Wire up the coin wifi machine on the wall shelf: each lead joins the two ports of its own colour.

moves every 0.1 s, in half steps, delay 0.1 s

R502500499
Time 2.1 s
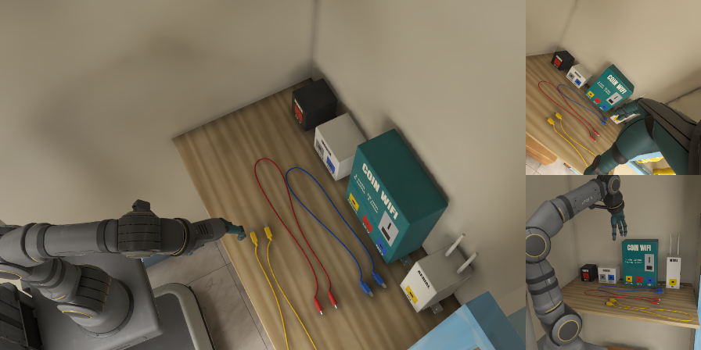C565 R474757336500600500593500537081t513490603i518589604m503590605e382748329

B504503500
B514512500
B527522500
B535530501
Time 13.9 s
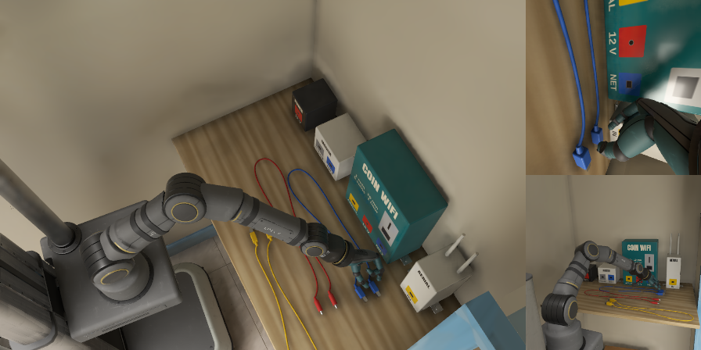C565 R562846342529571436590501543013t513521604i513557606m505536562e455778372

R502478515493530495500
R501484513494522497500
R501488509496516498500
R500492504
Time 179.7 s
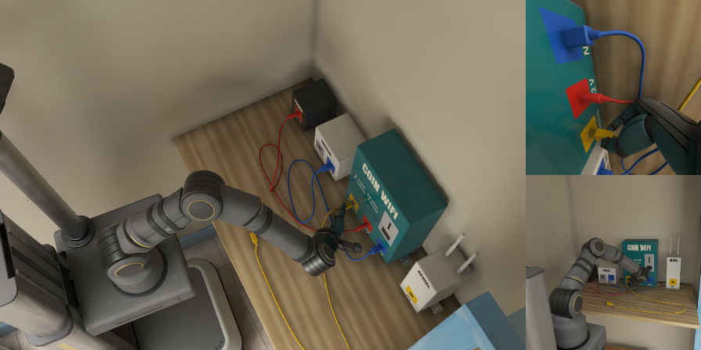C565 R546844388538502593496600499001t511528604i514547606m505538553e465773367

R508496507i508465478m500500499
R511494507
R514494508
R515492510
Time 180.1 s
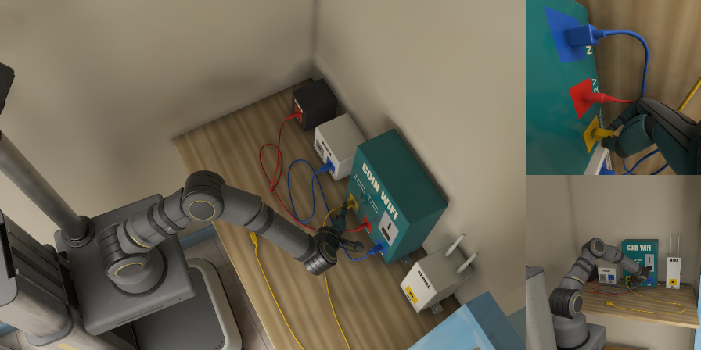C565 R547844389538503593496600499001t511529604i513547606m505538553e466774368

R516492512
R516492512
R516492512
R515494510
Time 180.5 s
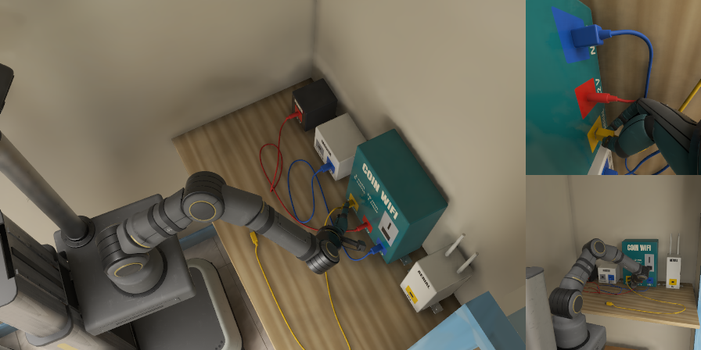C565 R548844389538503593495600499001t511530603i513548606m505538552e466774368

R512494509
Rt507532483i509462477
hold
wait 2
R503500501500500500500
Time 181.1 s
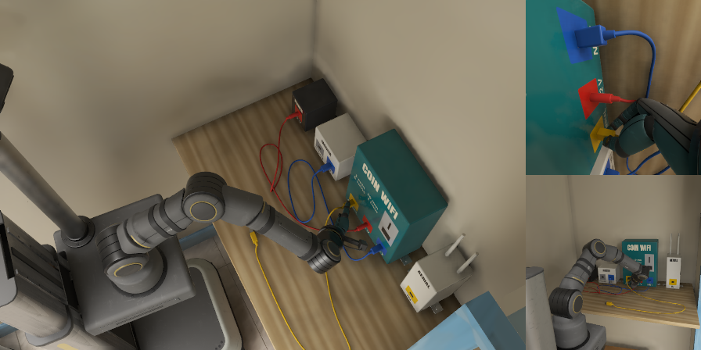C565 R549843389538503593495600499000t510531603i513550607m505538552e466775368

hold
hold
hold
R502500499500500500500t507533483i509461476
hold
hold
hold
R500500500
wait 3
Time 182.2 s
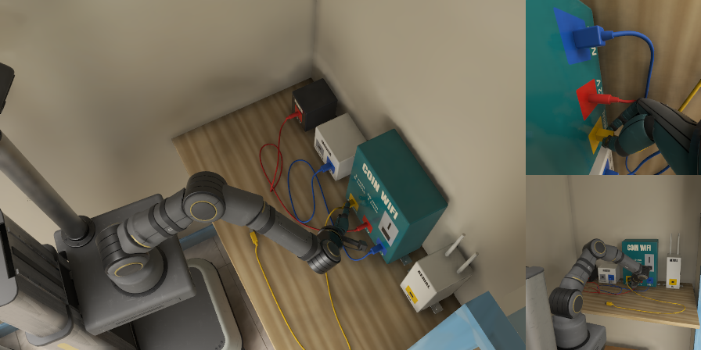C565 R549844389538503593495600498001t510530604i513548607m505538552e466775367

hold
R507496505t507532483i508464478m500500501
R509492508502500499500t505518492i504479490m500498503
Rt503500499i501500498m500500505
R507492508t503491501i500509499m500499505
Rt503489501i499509498m500500506
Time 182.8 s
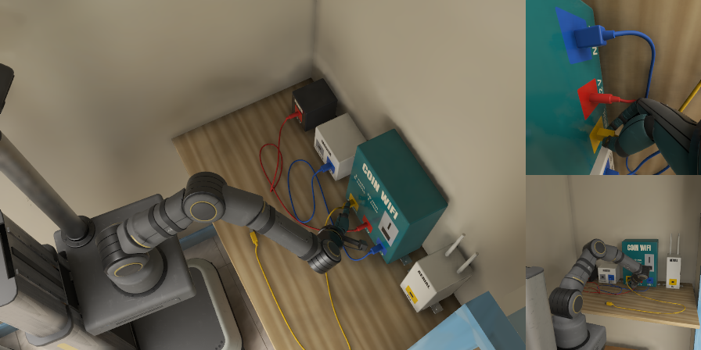C565 R549843389538503593495600499001t510530603i513550607m505537555e466775367

R500496500i499507499
R495498487t500497500i499505499m500500504
R490496471
R482490453
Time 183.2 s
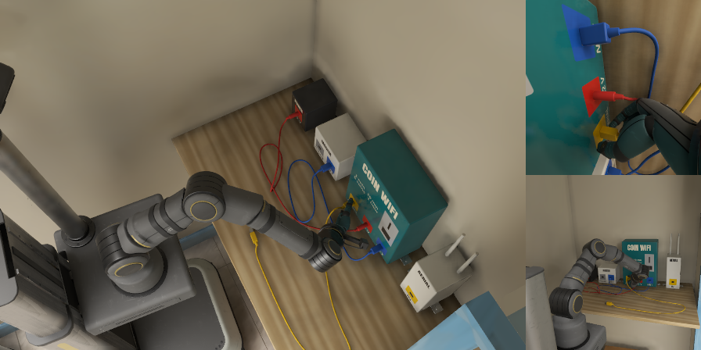C565 R549843390538503593495600499015t513520604i512559605m505536561e466775367

R477478439500502500500
R472460431501506497500i500499500
R473444425500514496500i500498501
R488440426501518495500i500497501
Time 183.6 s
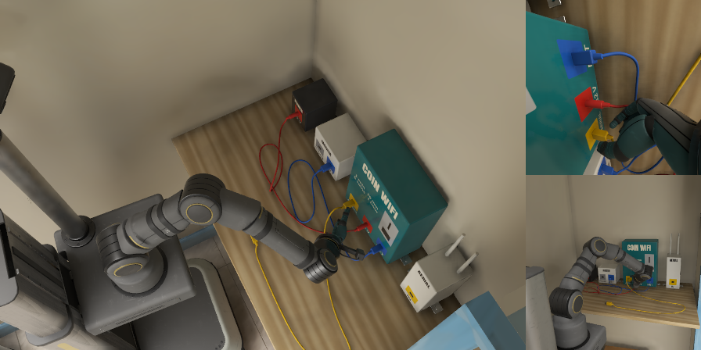C565 R546840382539502592496600499015t513521604i512561604m505536563e465771364

R508450429501522495500
R531490441501522495500
R542528457501522495500
R538554483e532538503
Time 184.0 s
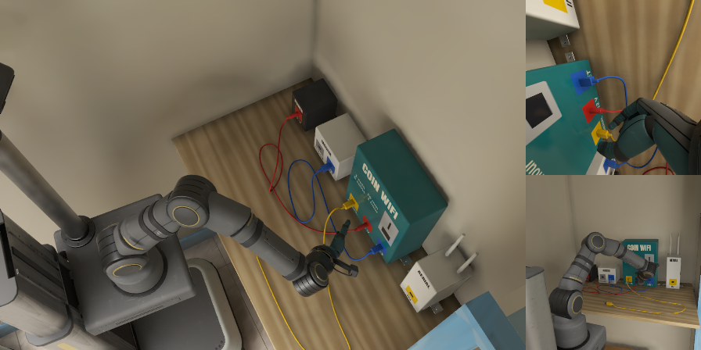C565 R546832370549500587499600500014t513521604i512558605m505536563e461766361

R528556505
R516544521500504500500
R511532528
R509520527
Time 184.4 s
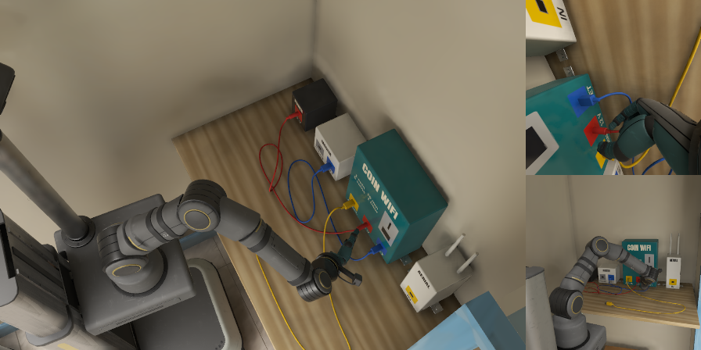C565 R552841369554499584500600501014t513521604i512558605m505536563e466772362

R507512524
R504506519
R502502512
hold
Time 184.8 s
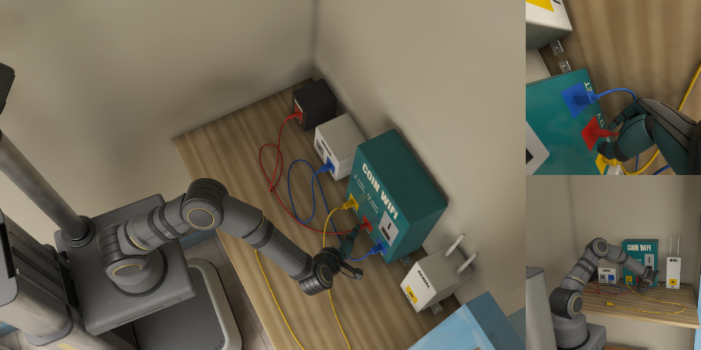C565 R553843373554500584500600501014t513521604i512558605m505536563e466773363

hold
hold
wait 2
R495502496t500504500i500494500
R492504493497502499500
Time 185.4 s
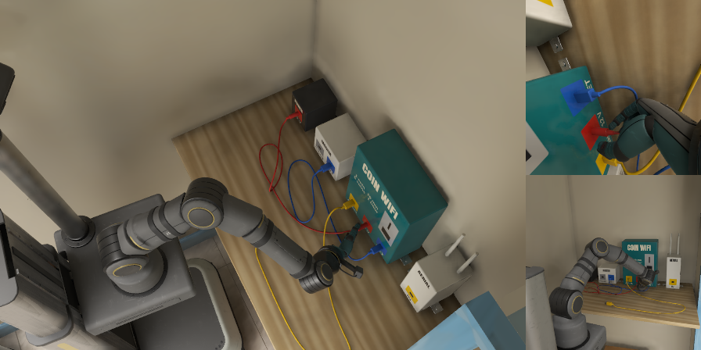C565 R553843374554500584500600501012t513521604i512557606m505536563e466773363

R493504492t500504500i501494500
Rt500504500i501494500
R499502498500500500500i501494500
R499500498t500504500i501494500
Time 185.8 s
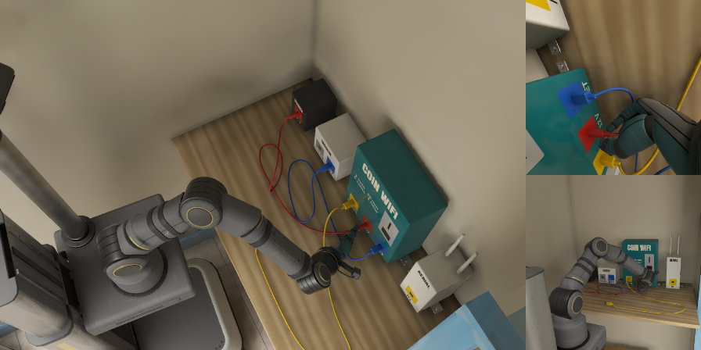C565 R552844373555500583500600499004t513526604i513549606m505536563e466773363

Rt500504500i500496500
Rt500504500i500500499
Rt500504500
Rt500501500i501496499
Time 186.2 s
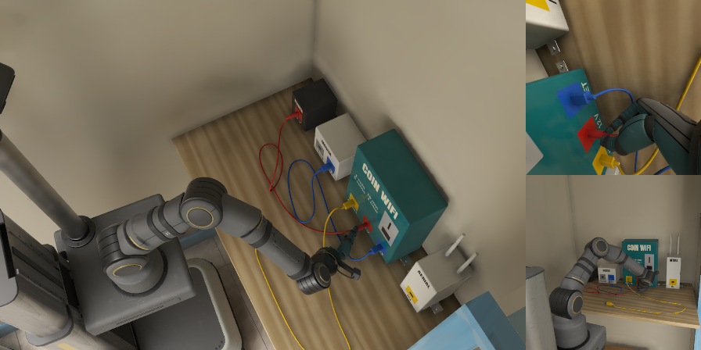C565 R552844372555500583500600500000t513530605i513547606m505536563e466773363

R500500500t500506498i501489498m500500499
Rt501511496i503484495m500500497
Rt502516494i504481492
Rt502517494i503481492m500500497
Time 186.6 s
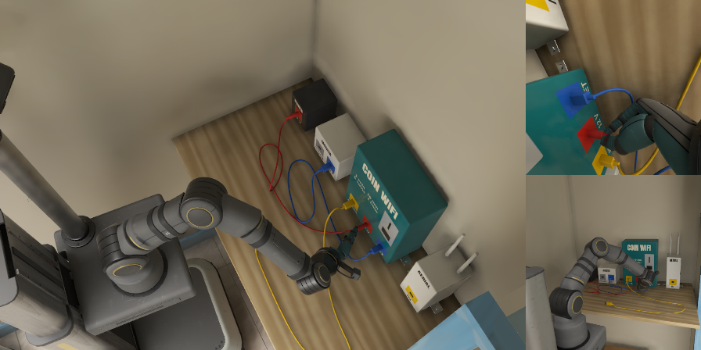C565 R552844372555500583500600500000t513530604i516544606m505536561e466773363

Rm500500497
Rt502515495i503485494
R501500502t501509498i502491497m500500497
R504500502
R505500504m500500497
R508500507t501512496i501488495
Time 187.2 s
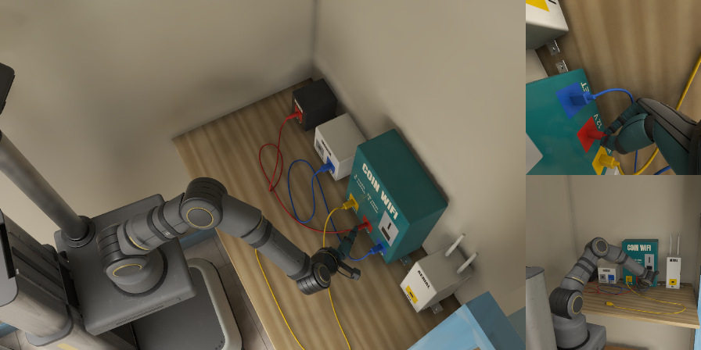C565 R552844372555500583500600500000t512529605i514544606m505536556e466773363

R511500507t501514496i501487495
R514498508t502515495i503485494m500501499
R517498509t503517494i503483493m500501499
R518496511t504518493i504482492m500501499
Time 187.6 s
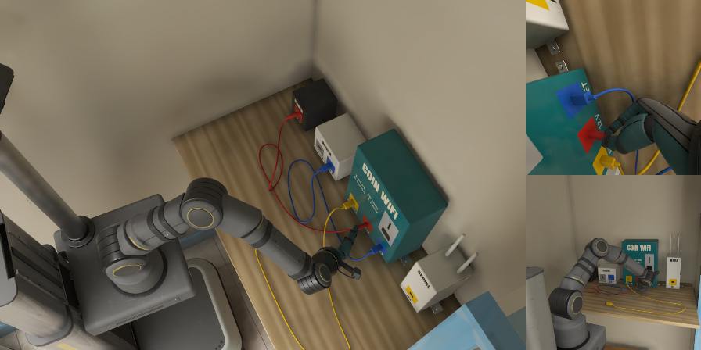C565 R553844373555500583500600500000t510530605i514543606m505537554e466773363

Rt504519493i503482492
R514496513
R515496514t505518493
hold
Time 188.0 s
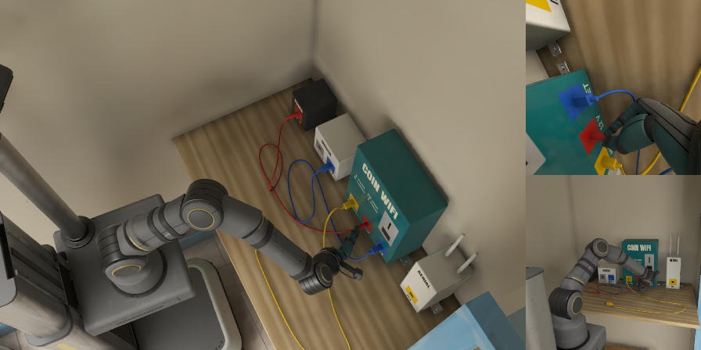C565 R553844372555501583500600499000t509531605i514543605m505538553e467774363

hold
hold
R506498510t504515494i502485493
R499498505t504506498i500497498m500499504
R493498504t503494500i498510500m500500506
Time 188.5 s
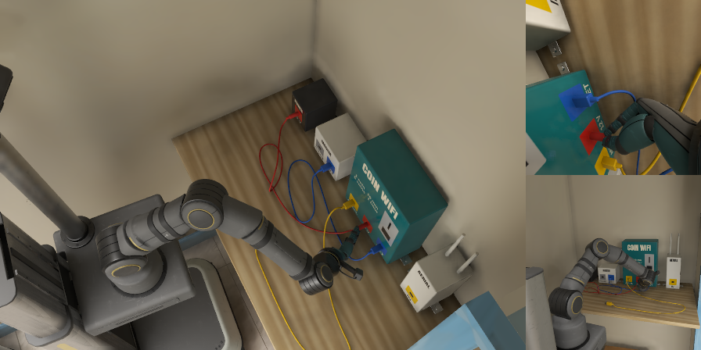C565 R553844372555501583500600499000t510530604i515543605m505538553e467774363

R489498502t502491500i498515500m500499508
R488498500t502490500i499515499
Rt501494500i499509500
R495500496i500503500
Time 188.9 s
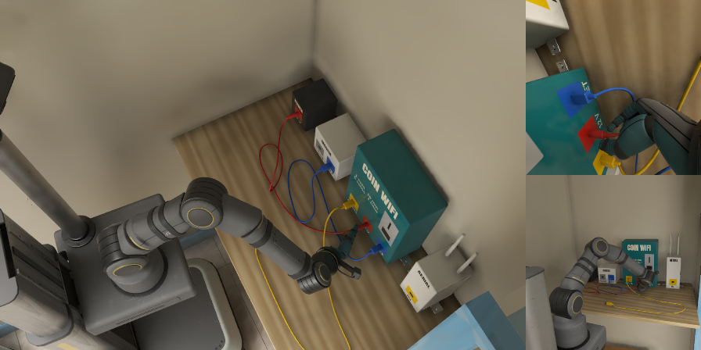C565 R552844373555500584500600500010t512523604i513555605m506536561e466772363

Ri500499500
Ri500499500
hold
hold
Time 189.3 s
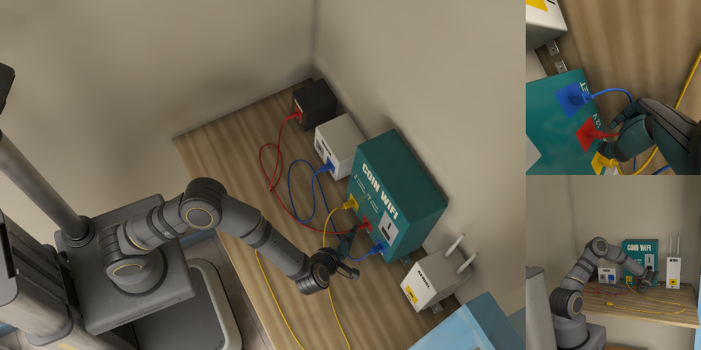C565 R551844372555500583500600500014t513520604i513558605m506536562e466772363

R492494477
R480488454499500503500
R459470433496498516500
R442454432492496534500e474466492
R424444447488494551500e464460502
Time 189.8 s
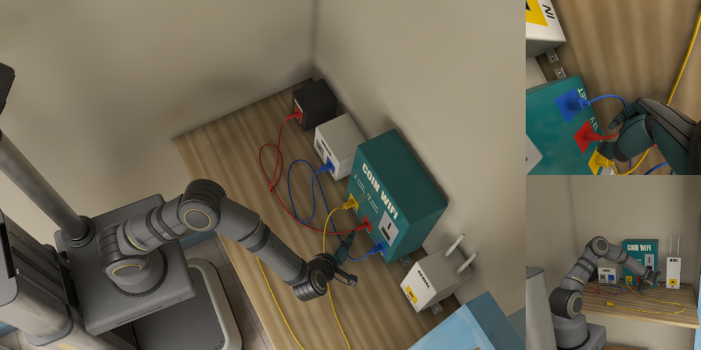C565 R548842365555503584496600499014t513520604i513558605m506536562e464769360

R412442467484494565500e460460514
R406448485481494571500
R403456496480494574500
R405466504480494574500
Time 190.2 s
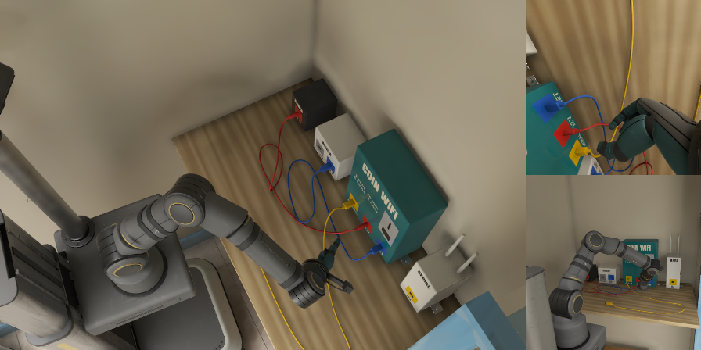C565 R536835360549524584469595492014t513520604i513558605m506536562e459764362

R407476507480494574500
R410482512480492574500
R411488514480492574500
R410494517481492575500
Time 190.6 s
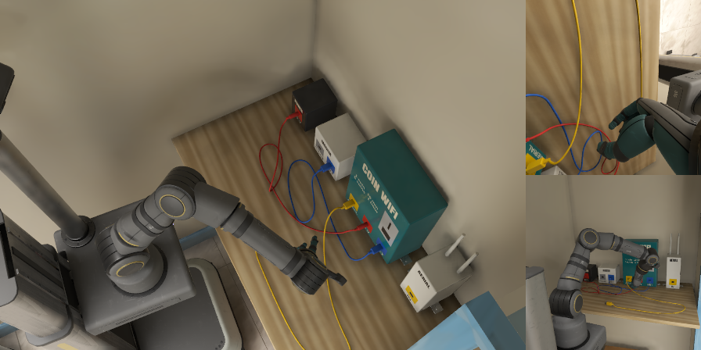C565 R520831361532548582435574481014t513520604i513558605m506536562e456762365

R409500518481492575500
R407510519481492575500
R405520520482492573500e512514509
R413534517482492566500e515514503
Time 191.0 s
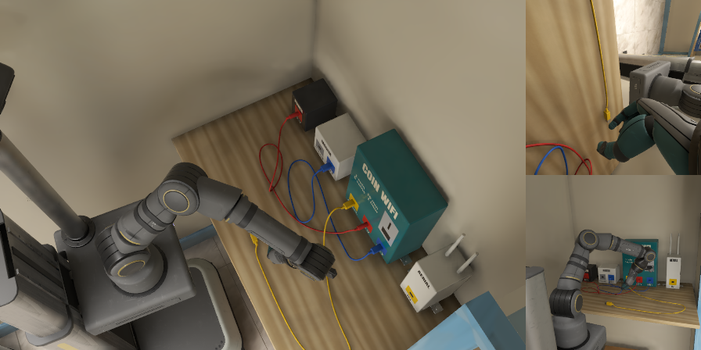C565 R505831363506564576413541472014t513520604i513558605m506536562e457764368

R426544515486494556500e518518503
R449548511488496544500e523526508
R466546508492496530500e523526503
R483536503496498516500e519518496
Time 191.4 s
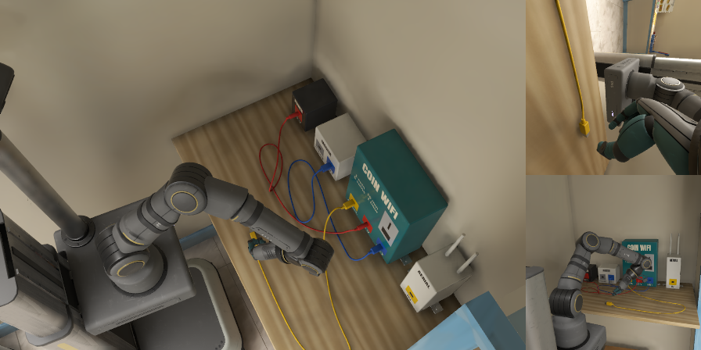C565 R492837366481568571406508468014t513520604i513558605m506536562e459767369

R492524502498498508500e511510491
R497514499
R500508500
hold
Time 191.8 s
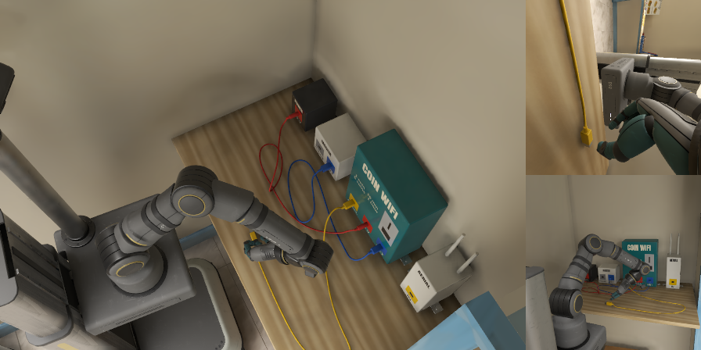C565 R489843366475568569406500466014t513520604i513558605m506536562e462769368

hold
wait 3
R499508505
R497518511
R496532516
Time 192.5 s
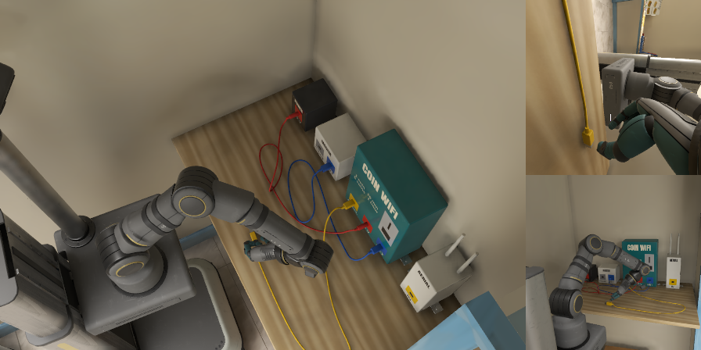C565 R489843367475568569406500466014t513520604i513558605m506536562e462770368

R497540518
R496538514
R497532511
R499522505
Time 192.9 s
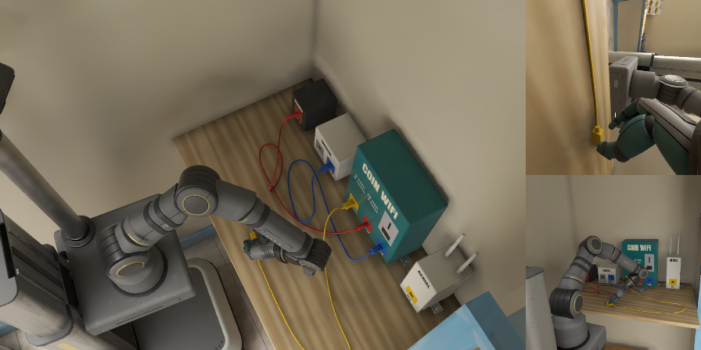C565 R489849369475568569406500466014t513520604i513558605m506536562e463772370

R499514503
R500508500
hold
hold
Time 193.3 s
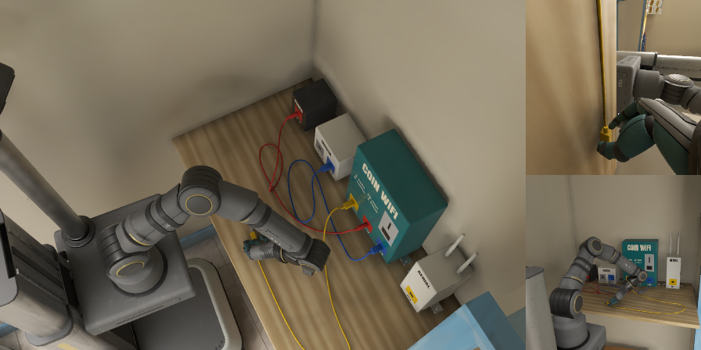C565 R488852370475568569406500466014t513520604i513558605m506536562e464773370

hold
Rt500502500i500498500
Rt500504500i500496500
Rt500504500i500496500
Rt500504500i500496500
Rt500504500i500496500
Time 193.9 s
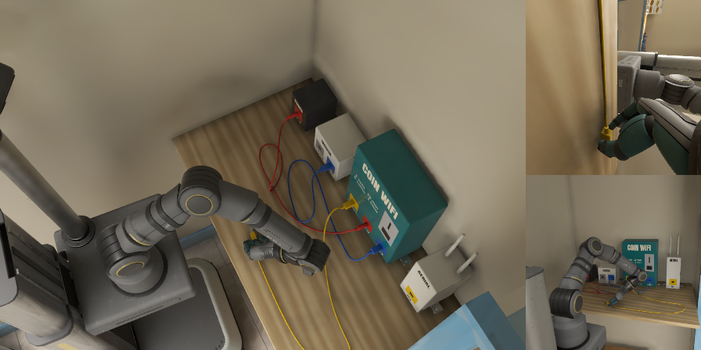C565 R488852370475568569406500466009t513524604i513555605m506536562e464773370

Ri500496500
Rt499504500i500495500
Rt499504500i500495500
Rt500501500i500499500
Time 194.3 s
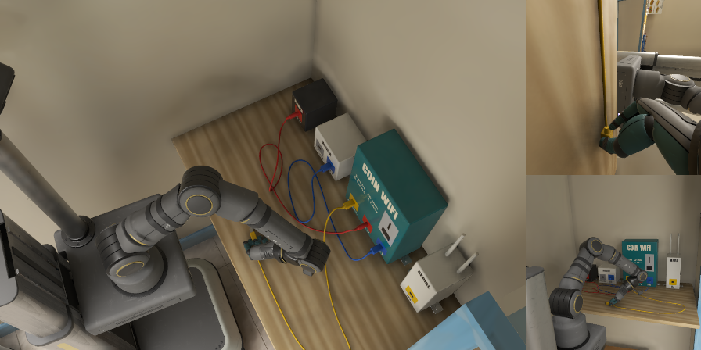C565 R488852370475568569406500466004t513527604i513551605m506536562e464773370

Rt501505498i501494498
Rt502510496i502489496m500500497
Rt501513495i502487495
hold
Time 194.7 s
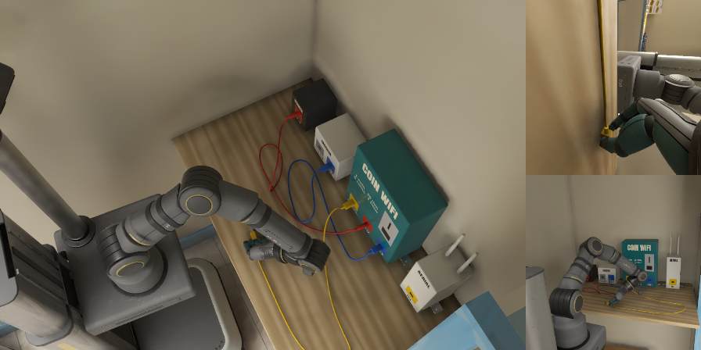C565 R488852370475568569406500466002t513528604i513549605m506536561e464773370

Rt501513496i502487495m500500497
hold
Rm500500497
hold
Rm500500497
hold
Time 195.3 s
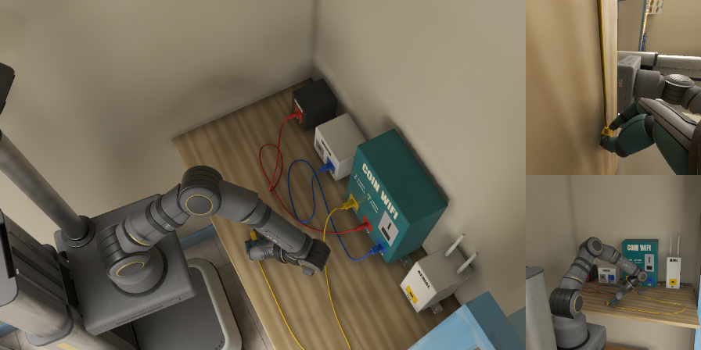C565 R488852370475568569406500466001t513529604i513549605m506537555e464773370

R502486499501502497500
R504462495501504495500m500501498
R515438487503512485500
R533420474505522472500
R553418463507530459500
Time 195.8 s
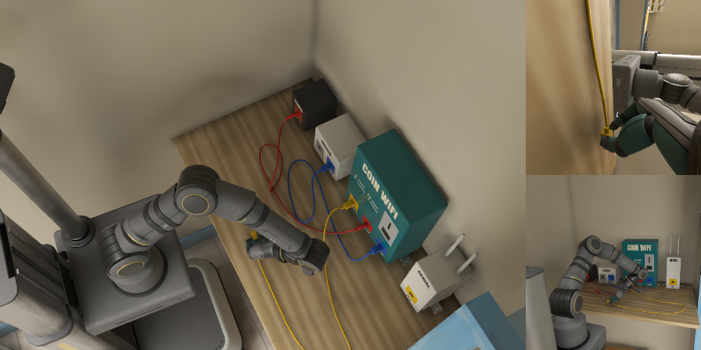C565 R489847369479569570405503468002t513529604i513549605m506537553e462770369

R569426451508538449500
R579444445504542442500
R585458442497546439500
R586472444490546439500
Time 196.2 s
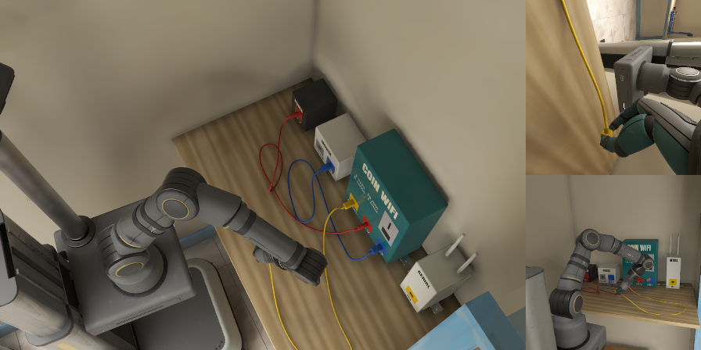C565 R500836363509568573405527486002t513529604i513549605m506538553e455761363

R585480447482548441500
R582488451478550446500
R581492452473554449500
R581496452475556452500
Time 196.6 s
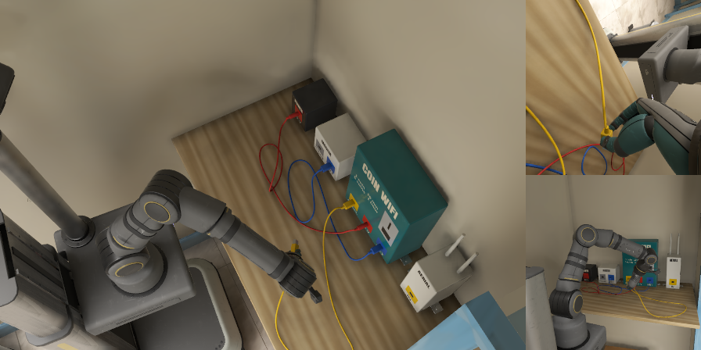C565 R515832354548563561418557506002t513529604i513549605m506538553e449756360

R582500453478558450500
R583504452481558451500
R584508454482558448500
R589512454481554446500
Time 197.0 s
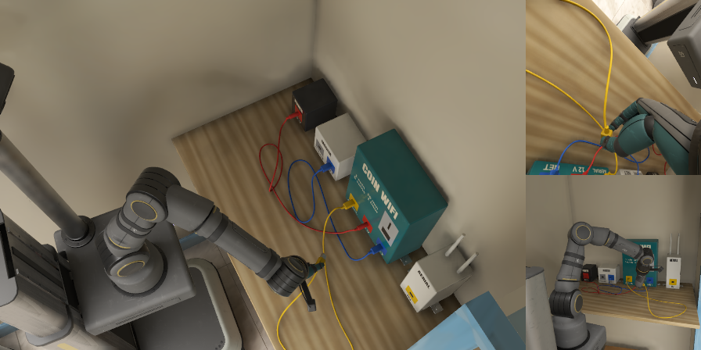C565 R530831344582549530444580522002t513529604i513549605m506538553e443753360

R591516454475552445500
R600522457469550446500
R606528460461548451500e555540531
R606540472458546459500e572560549
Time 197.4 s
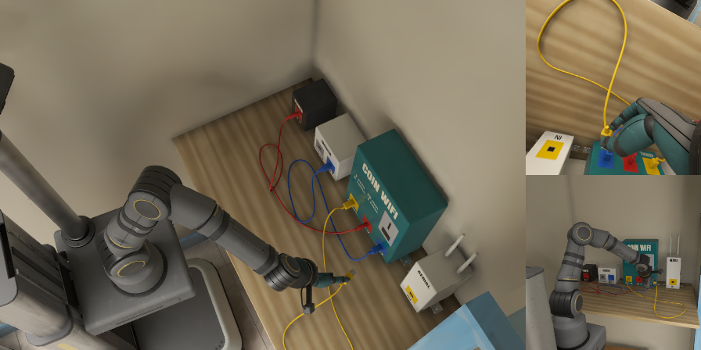C565 R546833336597524500477595521002t513529604i513549605m506538553e448756362

R598550485462540469500e579584577
R583552501469532478500e570596586
R566546511478522485500e555592579
R548534516485512490500e537572557
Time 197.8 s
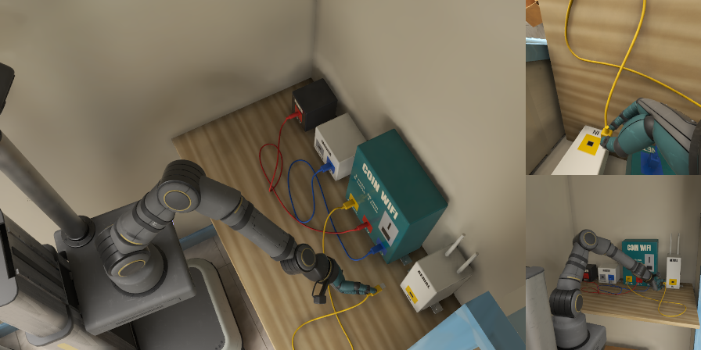C565 R560838332597506477495600506002t513529604i513549605m506538553e457765370

R531524514e523548533
R519514510e513526515
R509508504e508514507
Re504506502
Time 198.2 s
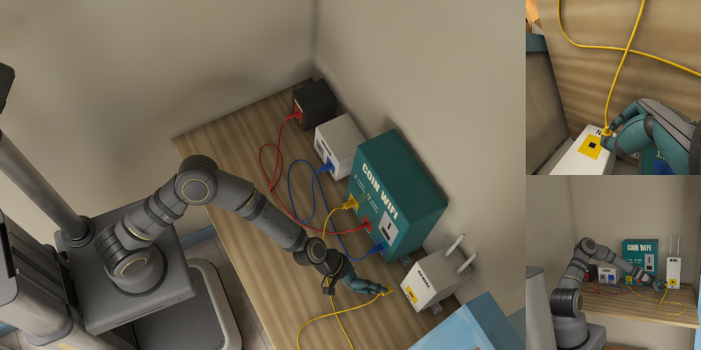C565 R566843334596500472500600500002t513529604i513549605m506538553e462775377

R503502501t502513496
hold
hold
hold
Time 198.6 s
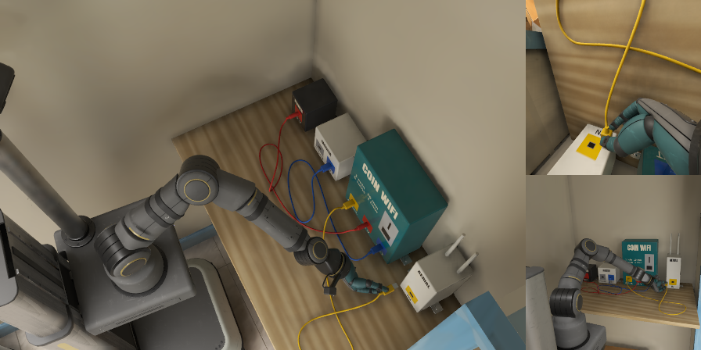C565 R567843335596500472500600500002t513529604i513549605m506538553e462775378

hold
R506502490
R514502480501500502500
R523502471500502504500
R527500471
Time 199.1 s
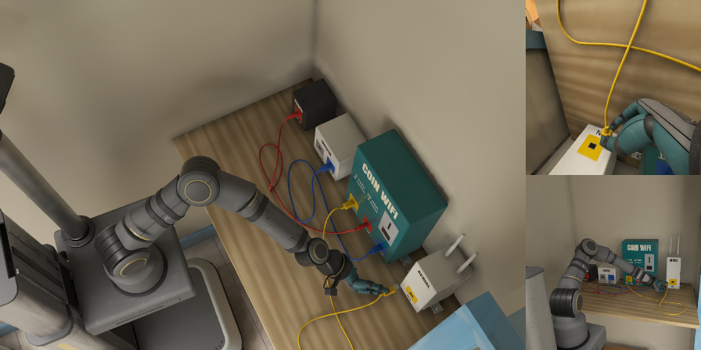C565 R568843333596501472499600500002t513529604i513549605m506538553e464775374

R525500472
R525498479499500503500
R521498488
R521496497
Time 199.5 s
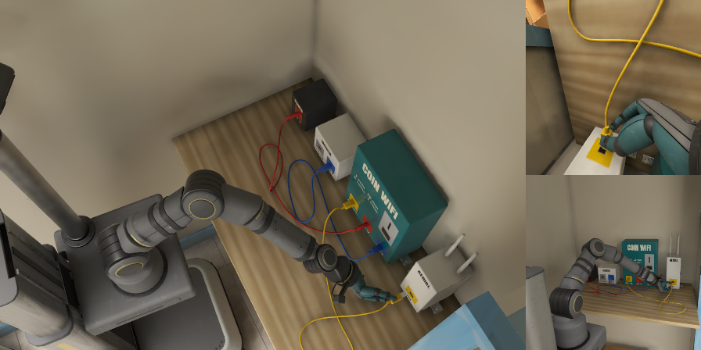C565 R572844329596503471497600500002t513529604i513549605m506538553e466774364

R517496502
R514498504
R510502501
R507506500
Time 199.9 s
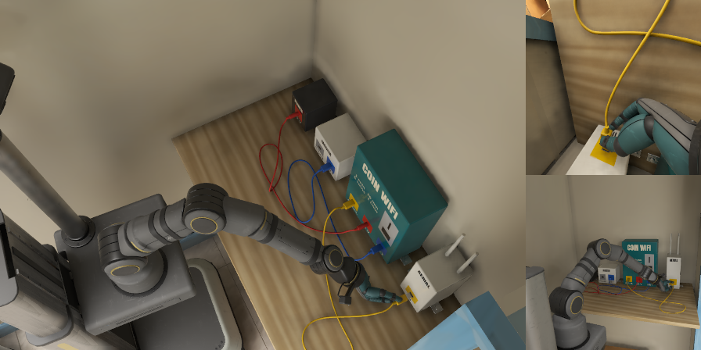C565 R575843329596503471497600500002t513529604i513549605m506538553e467773360

R507506500
R508500502
R506498503
hold
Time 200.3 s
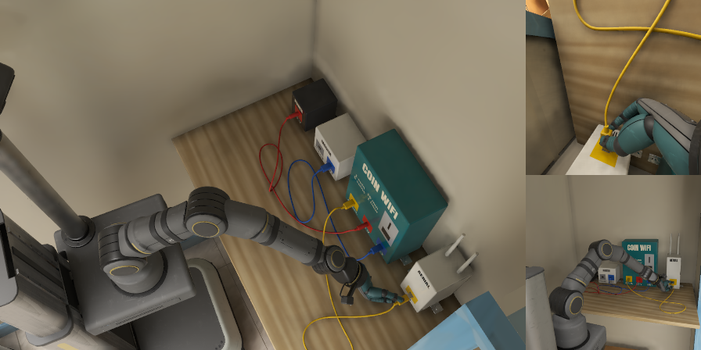C565 R576844329596503471497600500002t514529604i513549605m506538553e468774358

hold
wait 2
R504498502t501521491i504479490m500500501
R505496504t503531483i507469481
R506496503t503533482i507468480
